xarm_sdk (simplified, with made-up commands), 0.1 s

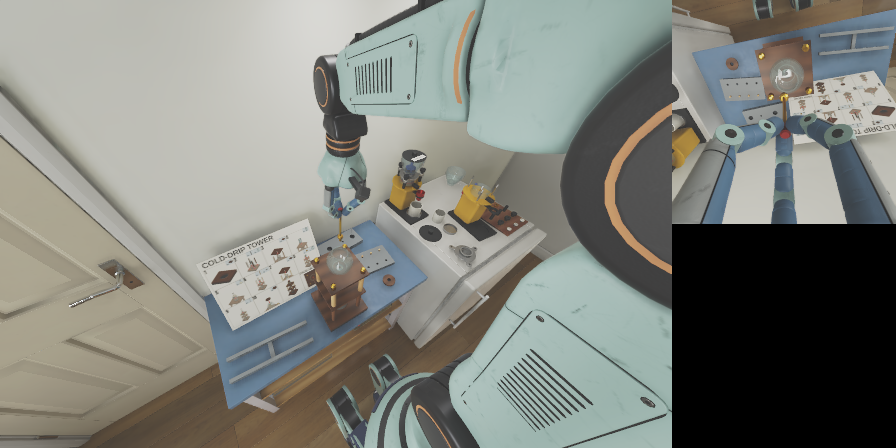R 353 -43 463, 1 0 -100, 66 75 0, 5, tips 0 -9 146, 10 5 146, -9 6 146. Base. Camera 44 167 811, 58 -37 -73, -54 -84 0
arm.set_servo_cartesian([353.2, -42.6, 463.0, 179.8, 0.4, 138.8])
arm.set_gripper_position(27)
arm.move_thumb(0.0, -8.8, 146.0)
arm.move_index(9.5, 5.5, 145.8)
arm.move_middle(-9.5, 5.6, 145.9)
base.move(0.0, 0.0, 0.0)

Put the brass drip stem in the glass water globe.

arm.set_servo_cartesian([344.7, -34.7, 453.2, 179.9, 0.0, 138.6])
arm.set_gripper_position(41)
arm.move_thumb(0.0, 7.0, 136.3)
arm.move_index(-11.9, -7.0, 130.6)
arm.move_middle(10.8, -6.6, 130.7)
base.move(-0.1, 0.1, 0.0)
